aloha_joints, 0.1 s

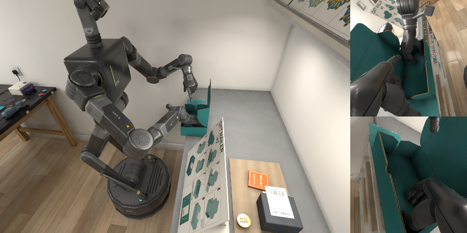R joints 57 28 -87 98 39 -47 34, 432 11 837, 1 2 -100, 68 73 2, 26, tips 18 29 124, 21 72 126, 4 69 125, -13 69 121, -27 71 109. L joints 20 30 -8 113 64 -95 -35, 401 199 954, 0 0 -100, -41 91 0, 89, tips 17 16 122, 27 -144 97, 6 -31 74, -8 -27 71, -23 -25 79. Torso joints 369. Base. Camera 491 -795 1606, -14 76 -64, 99 15 -4
[0.358, 0.529, -0.147, 1.967, 1.115, -1.662, -0.610, 0.92, 0.017, 0.016, 0.122, 0.027, -0.144, 0.097, 0.006, -0.031, 0.074, -0.008, -0.027, 0.071, -0.023, -0.025, 0.079, 0.990, 0.484, -1.525, 1.704, 0.682, -0.826, 0.587, 0.27, 0.018, 0.029, 0.124, 0.021, 0.072, 0.126, 0.004, 0.069, 0.125, -0.013, 0.069, 0.121, -0.027, 0.071, 0.109, 0.369, 0.000, 0.000, 0.000]

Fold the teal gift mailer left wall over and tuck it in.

[0.373, 0.469, -0.203, 1.998, 1.051, -1.667, -0.551, 0.93, 0.016, 0.016, 0.122, 0.027, -0.144, 0.096, 0.006, -0.034, 0.070, -0.009, -0.030, 0.067, -0.025, -0.025, 0.075, 0.986, 0.585, -1.536, 1.750, 0.711, -0.795, 0.547, 0.30, 0.015, 0.024, 0.125, 0.020, 0.066, 0.125, 0.004, 0.069, 0.125, -0.013, 0.070, 0.121, -0.027, 0.071, 0.109, 0.369, 0.000, 0.000, 0.000]
